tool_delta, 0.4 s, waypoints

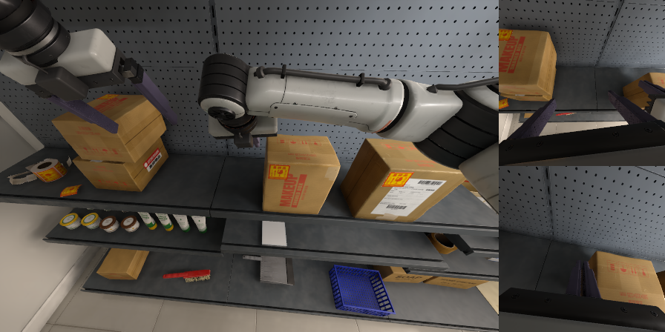R 13 257 394, 17 74 65, 99 -13 -11, 5. L -235 167 337, 9 86 51, 99 -13 4, 128. Base. Head 5 41. Camera 1370, 0 66 75, 100 0 0

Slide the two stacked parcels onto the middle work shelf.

R436488568497525501495 L505395510515507489500 B500500500 E500500
